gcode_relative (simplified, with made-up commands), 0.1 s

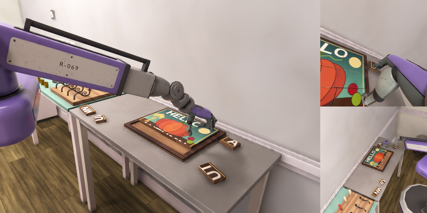R 707 51 806, 14 -1 -99, 98 -11 14, 77, tips 15 2 122, 24 93 122, 6 94 123, -9 31 78, -18 33 70. Base. Camera 230 -632 1258, 36 84 -40, 92 -39 2

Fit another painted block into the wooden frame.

G91 G1 X14.4 Y-4.5 Z0.1 A0.3 B0.8 C-8.1 S77.8
